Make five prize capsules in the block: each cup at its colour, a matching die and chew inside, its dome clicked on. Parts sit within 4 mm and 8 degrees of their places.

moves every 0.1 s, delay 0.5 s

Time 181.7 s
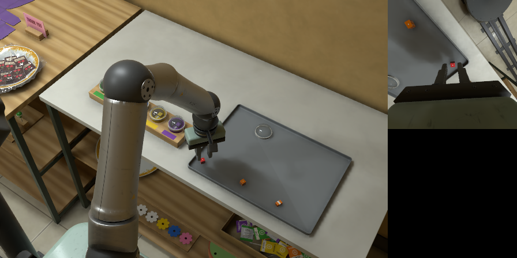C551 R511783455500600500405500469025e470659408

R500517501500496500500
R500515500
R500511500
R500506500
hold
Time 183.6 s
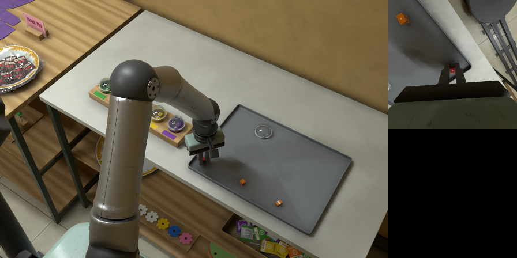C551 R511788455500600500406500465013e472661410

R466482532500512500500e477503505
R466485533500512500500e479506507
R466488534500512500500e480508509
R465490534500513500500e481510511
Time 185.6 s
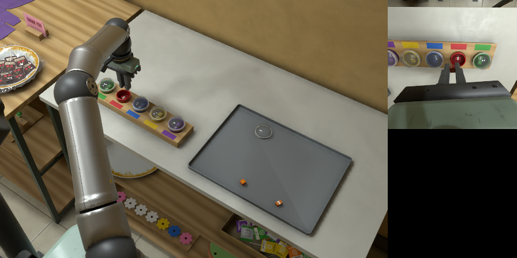C551 R445773519500600499413501550013e435689431

hold
R501509501
R502518502
R502518502
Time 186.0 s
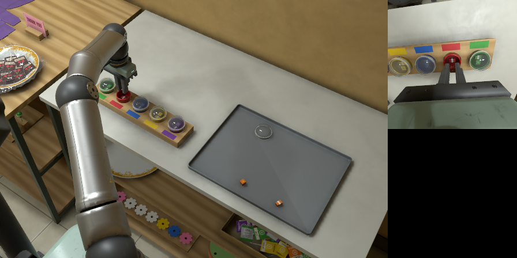C551 R443779521500600500418500557013e434696434

R500513500
R498508497
R497504496
R499501498
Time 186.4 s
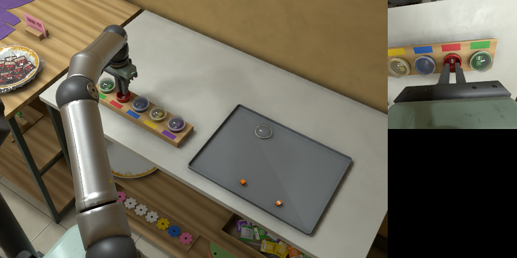C551 R443783522500600500418500557013e434698435

R501500502500501500510
R501500502500501500503
R500500500500500500500
R500500500
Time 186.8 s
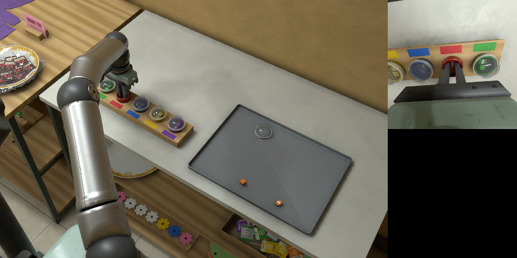C551 R443787521500600500418500557013e434699436

hold
hold
hold
hold
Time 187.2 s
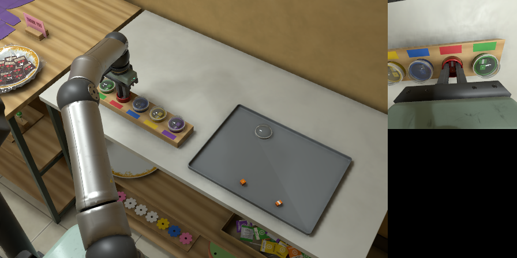C551 R443787521500600500418500558016e433699436

hold
R500496500
R500492500
R500487500
R502484499
R511479497
R523477494
R536480490
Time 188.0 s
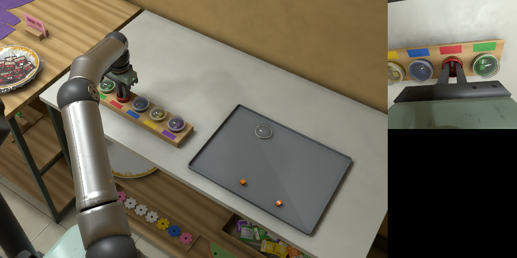C551 R443785521500600500418500558016e434698436

R546486487
R550492485
R551495485500500500540e518488497
R551497486500500500540
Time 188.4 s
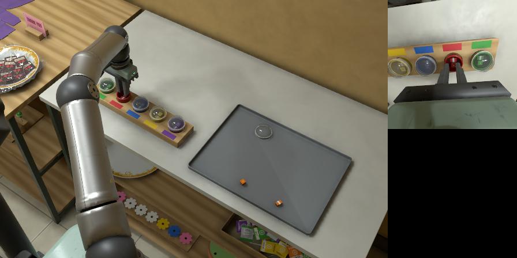C551 R446777520500600500418500558016e436692434

R551499486500500500537
R552501485
R552502485
R551502486
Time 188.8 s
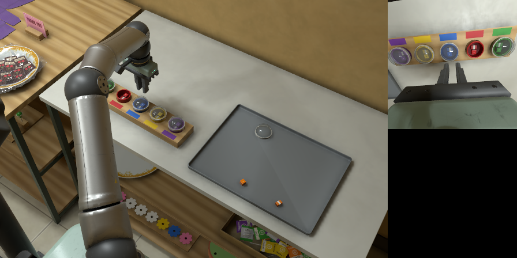C551 R466772514500600500418500558017e444685431

R551503485
R551504485e524503502
R551504486
R551505486
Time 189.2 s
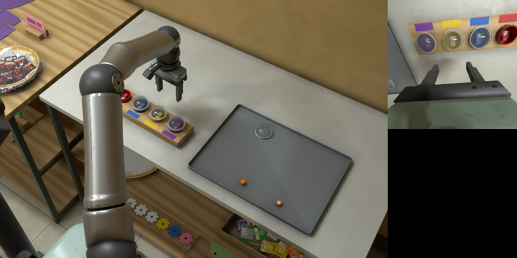C551 R489772508500600500418499558068e455682431

R551506485
R551507485
R551507486
R551508486
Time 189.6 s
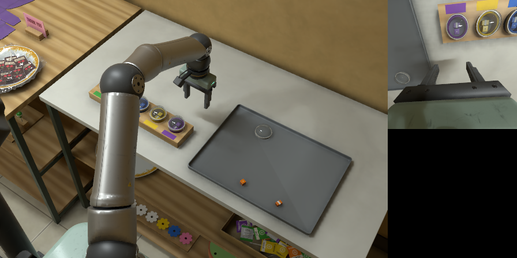C551 R511773502500600500418499558068e466683431

R549509486e530517500
R545510487e527518500
R539510489
R528510492
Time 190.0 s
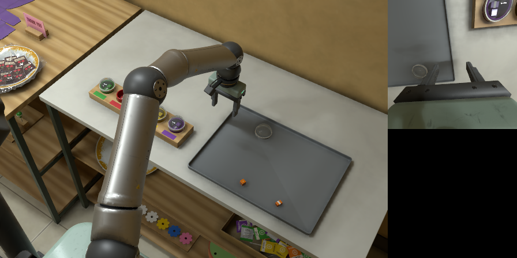C551 R534776495500600500418500558068e480687431

R517509495
R508505498
hold
hold
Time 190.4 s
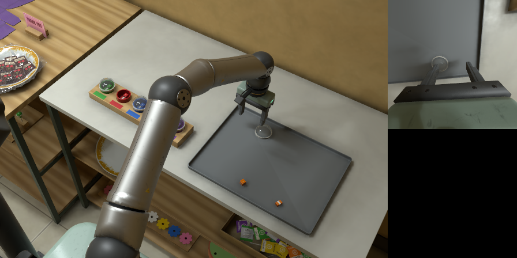C551 R555780489500600500418500558068e493694431

hold
R500509500
R500517500
R500521500
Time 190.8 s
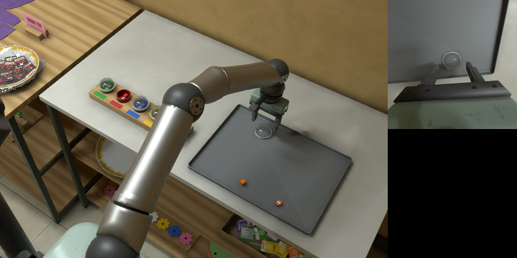C551 R562783488500600500418500558068e497697430

R500519500
R500514500
R499508500
hold
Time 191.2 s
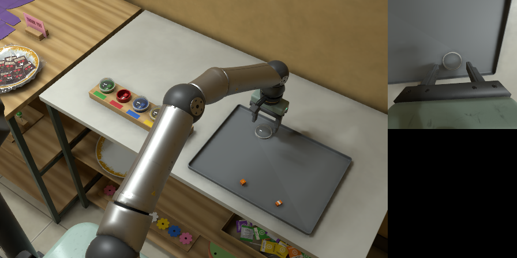C551 R562787488500600500418500558068e497699431

hold
R500500500500500500479
hold
hold
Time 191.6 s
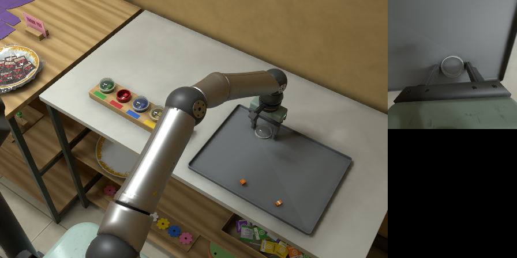C551 R561793488500600500418500558068e498702432

hold
hold
R500500500500500500494
hold
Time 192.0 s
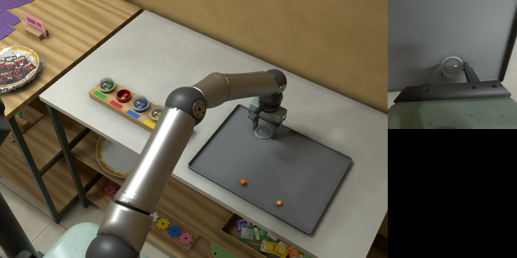C551 R561793488500600500418500558053e498701432

hold
R500494500
R498488501
R487482504
R474480507
R463477510
R457478512
R453479514e465481501
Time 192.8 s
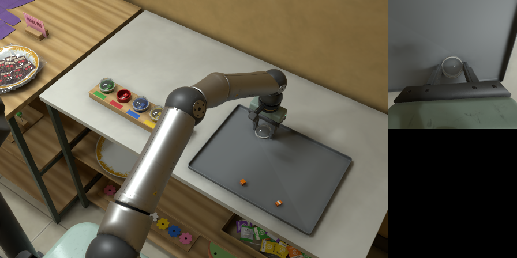C551 R561791488500600500418500558051e498700432

R452481514
R452482513
R452482513
R451483514
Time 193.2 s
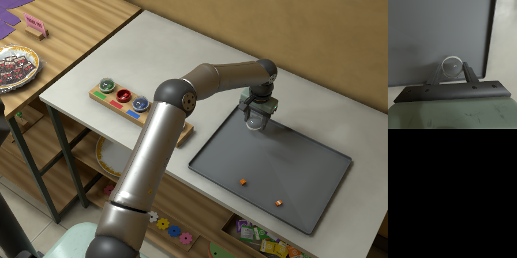C551 R551783491500600501418500558051e490693431

R451485514
R451485514
R451487514e472496498
R450488515
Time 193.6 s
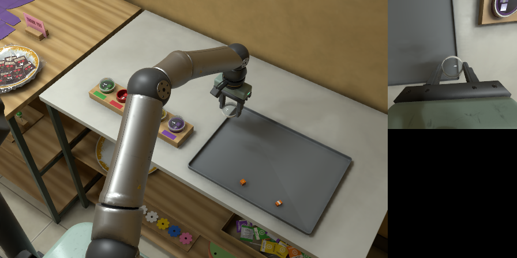C551 R528774497500600501418500558051e472683431

R450489515
R450490514
R449493514
R449496515
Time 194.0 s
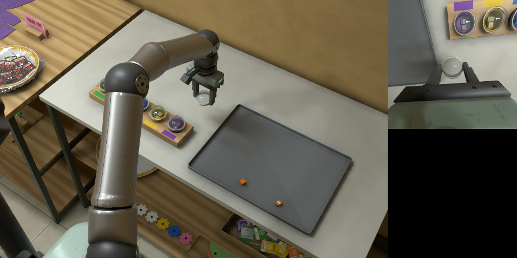C551 R506767503500600500418500558051e460680429

R450498515
R450501514
R449507514e477515505
R451515514
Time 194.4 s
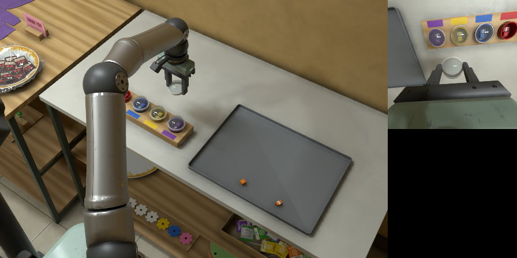C551 R484762509500600500418500558051e450680428

R456523513
R468530510
R479533506
R489528503
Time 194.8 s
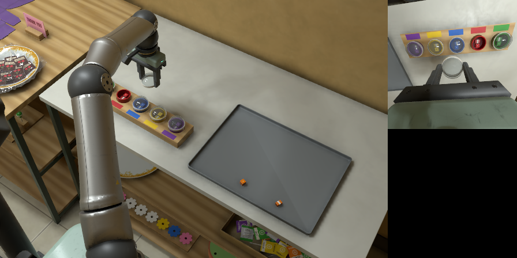C551 R464762515500600500418500558051e444682429

R496519501
R499510500
hold
hold
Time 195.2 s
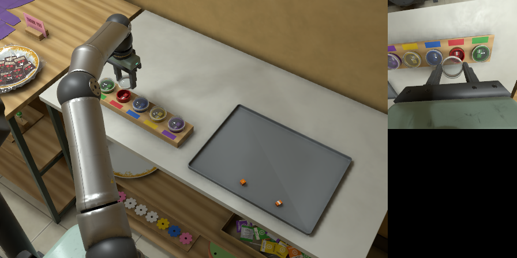C551 R445771520500600500418500558051e436692433

R501499500500500500504
hold
hold
R500505500500500500504
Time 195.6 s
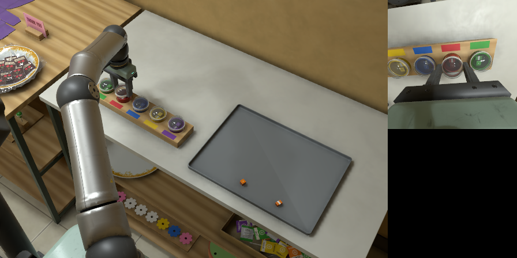C551 R442780521500600500418500558052e434696435

R500509500
R500510500
R500508500
R500508501
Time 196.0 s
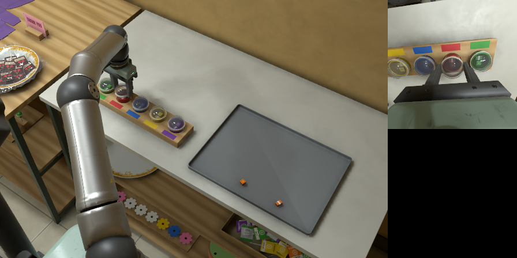C551 R443780521500600500418500558054e434696435

R501507500
R501508500
R500509500
R500510500
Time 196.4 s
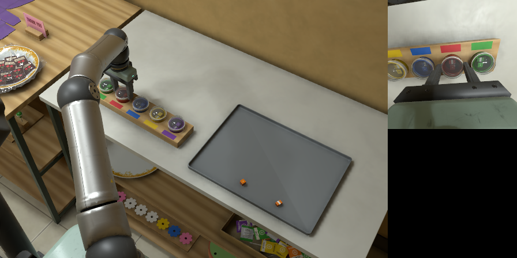C551 R443784521500600500418500558054e434697435

hold
hold
R500502500
R500496500
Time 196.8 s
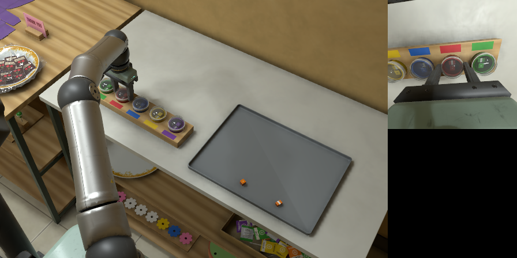C551 R443785521500600501418499558054e434698436

R500495500
hold
hold
hold
R500503500
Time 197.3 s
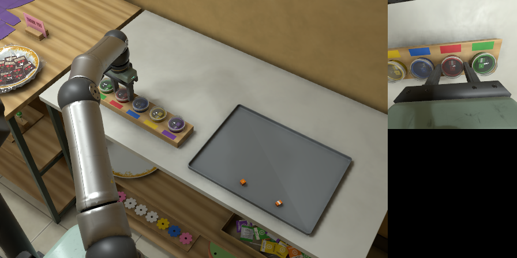C551 R443785521500600500418500558054e434698436

R500505500500500499510
R501504500
hold
hold
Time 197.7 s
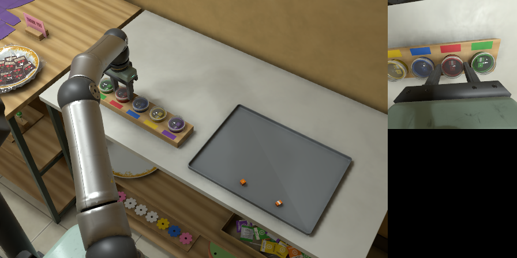C551 R443783521500600500418500558054e434697435

hold
hold
R499492500
R499484500
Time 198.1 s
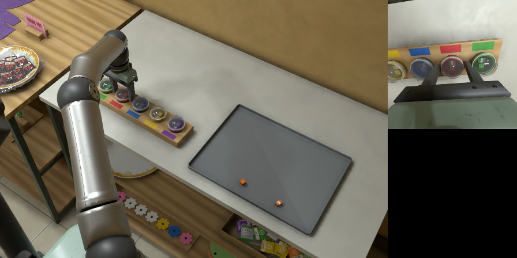C551 R443785521501600500418500558064e434698435

R500475499
R501469497500500500526e499485493
R501462493e497480489
R500459489
R501458487
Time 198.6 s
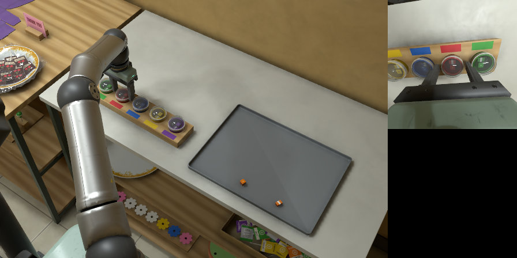C551 R443781521501600500418500558064e434696435

R502458485
R502462483
R501468482
R501486487
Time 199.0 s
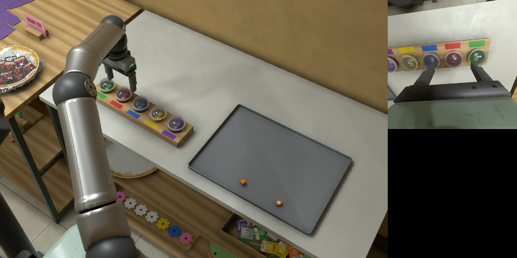C551 R443768519501600501418500558090e434690432

R501502492499500500500
R500507496
hold
hold
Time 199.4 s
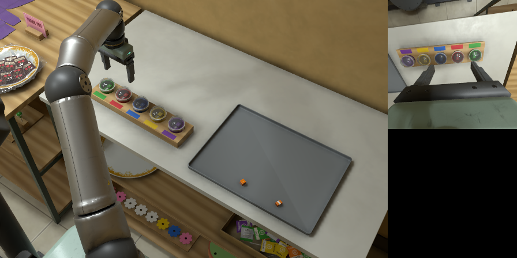C551 R444750512500600501418500558090e434678424

hold
hold
hold
hold
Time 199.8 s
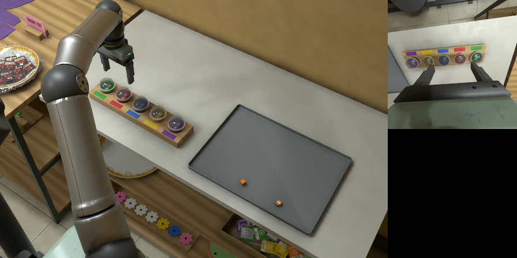C551 R444750509500600500418500558090e434674421

hold
hold
hold
hold
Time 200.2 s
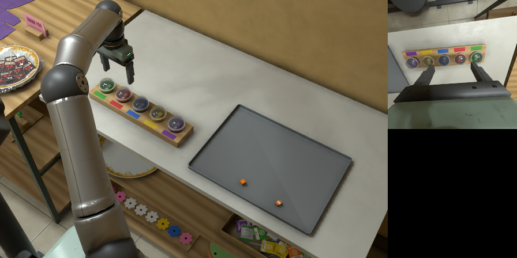C551 R444750509500600500418500558090e433674421

hold
hold
hold
hold
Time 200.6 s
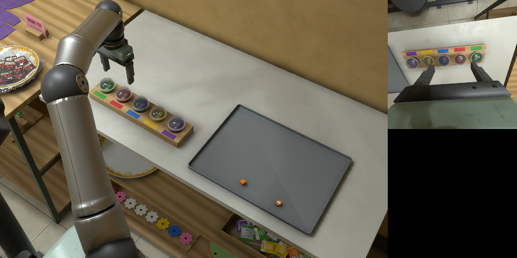C551 R444750509500600500418500558090e433674421

done
